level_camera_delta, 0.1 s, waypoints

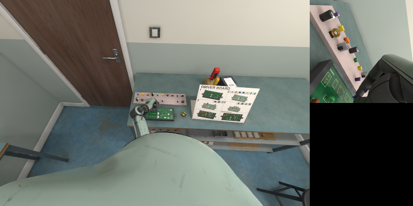R 12 865 503, 58 81 7, 9 -15 99, 0, tips 20 47 148, 22 67 150, 8 53 76, -14 52 68. Base. Camera 936, 0 84 54, 100 0 0

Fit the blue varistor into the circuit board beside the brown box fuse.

R456504453503501499500t501507498i501493498m500500500r500500500 B500500500
